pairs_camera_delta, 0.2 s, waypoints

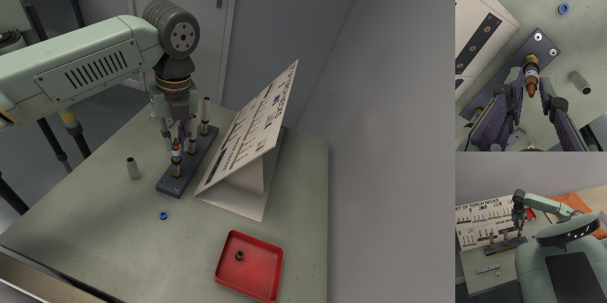R -122 -24 524, -14 68 72, -90 22 -38, 21. Base. Camera 526, 14 -69 -71

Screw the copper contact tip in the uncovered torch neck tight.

position x=+0 y=+0 z=+0 rotation rx=+3.9 ry=-19.7 rz=-20.3 | base forward=+0 left=+0 turn_left=+0.0
